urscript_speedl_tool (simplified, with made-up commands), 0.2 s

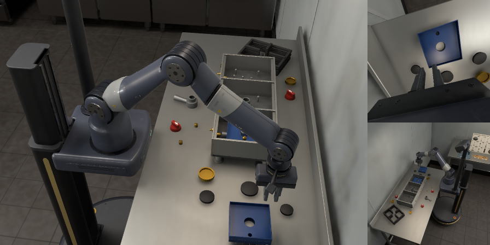R 258 979 742, 0 100 0, -99 0 10, 20. Base. Camera 1095, 0 67 74, 100 0 0

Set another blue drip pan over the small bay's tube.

speedl(in_tool([0.102, -0.028, 0.163, 0.02, -0.03, -0.05]), a=5)
rq_move(208)
set_base([0.000, 0.000, 0.00])
